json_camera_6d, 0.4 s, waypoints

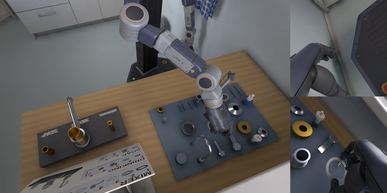R 279 118 664, 1 50 86, 56 71 -42, 30, tips 15 16 111, 15 78 111, 6 44 68, -10 41 60, -21 40 55. L 329 -354 1440, -27 9 96, -50 -87 -6, 96, tips 15 12 123, 21 -106 124, 4 -106 125, -13 -107 122, -28 -104 102. Base. Camera 1505, 0 -50 -86
{"right": {"position": [0.279, 0.118, 0.664], "rotation": [0.828, -0.487, 0.279, 0.561, 0.713, -0.420], "gripper": 0.030, "thumb": [0.015, 0.016, 0.111], "index": [0.015, 0.078, 0.111], "middle": [0.006, 0.044, 0.068], "ring": [-0.010, 0.041, 0.060], "little": [-0.021, 0.040, 0.055]}, "left": {"position": [0.329, -0.354, 1.440], "rotation": [-0.823, 0.493, -0.281, -0.498, -0.865, -0.059], "gripper": 0.096, "thumb": [0.015, 0.012, 0.123], "index": [0.021, -0.106, 0.124], "middle": [0.004, -0.106, 0.125], "ring": [-0.013, -0.107, 0.122], "little": [-0.028, -0.104, 0.102]}, "base": [0.000, 0.000, 0.000]}

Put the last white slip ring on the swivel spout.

{"right": {"position": [0.258, 0.078, 0.591], "rotation": [0.856, -0.448, 0.258, 0.517, 0.738, -0.433], "gripper": 0.015, "thumb": [0.016, 0.023, 0.109], "index": [0.016, 0.072, 0.109], "middle": [0.006, 0.044, 0.065], "ring": [-0.011, 0.042, 0.058], "little": [-0.021, 0.042, 0.052]}, "left": {"position": [0.330, -0.353, 1.440], "rotation": [-0.823, 0.493, -0.281, -0.498, -0.865, -0.059], "gripper": 0.096, "thumb": [0.015, 0.012, 0.123], "index": [0.021, -0.106, 0.124], "middle": [0.004, -0.106, 0.125], "ring": [-0.013, -0.107, 0.122], "little": [-0.028, -0.104, 0.102]}, "base": [0.000, 0.000, 0.000]}
